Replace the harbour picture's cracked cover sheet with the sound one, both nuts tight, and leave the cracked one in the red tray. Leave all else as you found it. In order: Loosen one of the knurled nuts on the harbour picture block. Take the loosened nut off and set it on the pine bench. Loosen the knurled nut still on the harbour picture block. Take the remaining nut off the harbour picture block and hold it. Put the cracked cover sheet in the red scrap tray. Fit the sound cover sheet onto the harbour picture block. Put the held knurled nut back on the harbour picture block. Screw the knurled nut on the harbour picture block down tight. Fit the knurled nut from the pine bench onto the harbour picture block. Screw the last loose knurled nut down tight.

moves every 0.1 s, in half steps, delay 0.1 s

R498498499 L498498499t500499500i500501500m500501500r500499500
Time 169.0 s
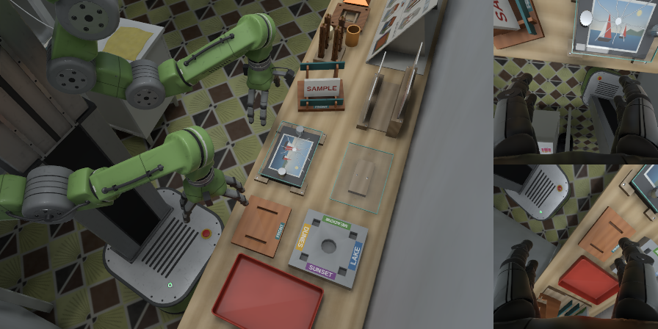C560 R461706342500600500597500525126t518426647i518574647m482574647r482426647e386659330 L493715427501600498469499405126t518574647i518426647m482426647r482574647e419670410

R496494491499502496500t500506500i500494500m500494500r500506500 L498492492500506500500t500494500i500506500m500506500r500494500
R493488479498504492500t500512500i500489500m500489500r500511500 L500482484500516500500t500488500i500512500m500512500r500488500
R488476456496506482500t500511500i500489500m500489500r500511500 L506466466501536498500t500489500i500511500m500511500r500489500
R481466428493510471500t500509499i500490499m500490499r500510499 L512446446501556498500t500491500i500511500m500511500r500489500
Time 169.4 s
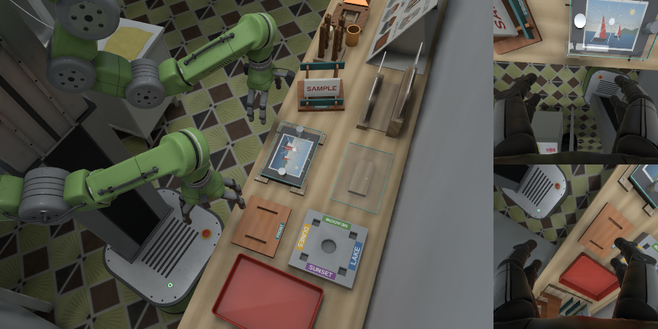C560 R460703337507600499597494523110t518437647i518563647m482563647r482437647e382660328 L494712424502600499457499410110t518563647i518437647m482437647r482563647e420669410

R470464404493514461500t500506500i500489500m500489500r500511500 L516430427501574498500t500494500i500511500m500511500r500489500
R456466389491518453500t500505500i500489500m500489500r500511500 L517422412500588498500t500495500i500511500m500511500r500489500
R448474389493520450500t500505500i500488500m500488500r500512500 L516426400501594498500t500495500i500511500m500511500r500489500
R446482398493518452500t500507500i500489500m500489500r500511500 L514436392501596498500t500493500i500511500m500511500r500489500
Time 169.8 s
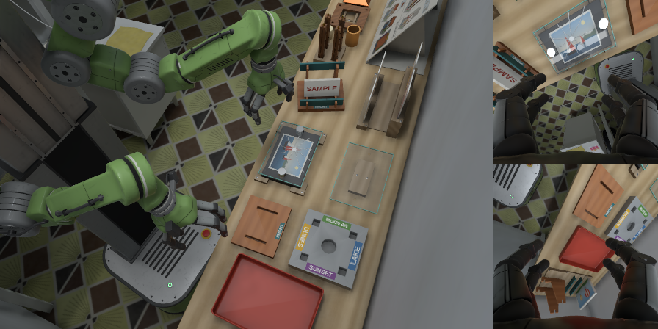C560 R453696315537592492592464513089t518445647i518550647m482550647r482450647e359668326 L498697406503600499413502450089t518555647i518450647m482450647r482550647e424661408

R455488420495516460500t500508500i500489500m500489500r500511500 L510450385501600498500t500492500i500511500m500511500r500489500
R469492448498512472500t500508500i500488500m500488500r500512500 L505460380501600496500t500492500i500512500m500512500r500489500
R484496473498506484500t500509500i500488500m500488500r500512500 L502468385502598491500t500491500i500512500m500512500r500488500
R493500489t500509500i500488500m500488500r500512500 L502474395505594487500t500491500i500512500m500512500r500488500
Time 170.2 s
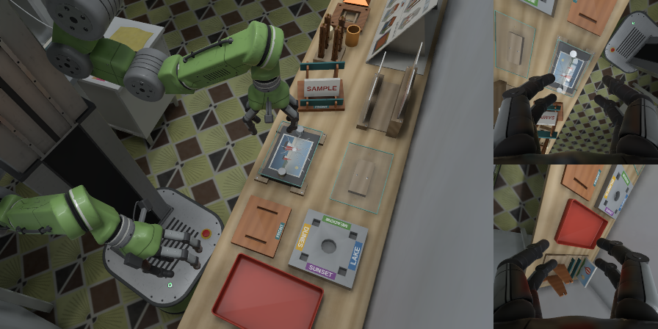C560 R447694303556582486583445506065t518455647i518536647m482536647r482464647e343672330 L499688381505600499402505521065t518545647i518464647m482464647r482536647e429657403

Rt500509500i500488500m500488500r500512500e496498501 L499480416508584480500t500492500i500512500m500512500r500488500e503522479
Rt500511500i500495500m500495500r500505500 L495486444507574470500t500489500i500506500m500506500r500494500
Rt500512500i500495500m500495500r500505500e500498500 L491492469509566461500t500488500i500505500m500505500r500495500e461554507
Rt500512500 L487496489514558454500t500488500
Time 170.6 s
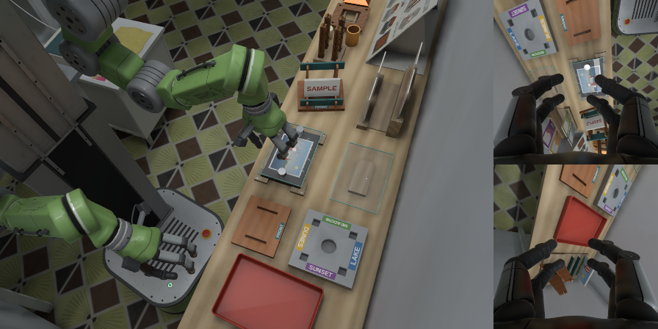C560 R447694302556582486583444506042t518468647i518526647m482526647r482474647e343671330 L500685368525597498431519570042t518532647i518474647m482474647r482526647e427665401

Rt500506499i500487497m500487497r500513497 L487498499518550453500t500496499i500509498m500509498r500491498
Rt500502500i500499500m500499500r500501500 L490498502517542457500t500489496i500520493m500520493r500480493
Rt500501500 L496498501515532466500t500498500i500499500m500499500r500501500e455534529
L498500500513522476500
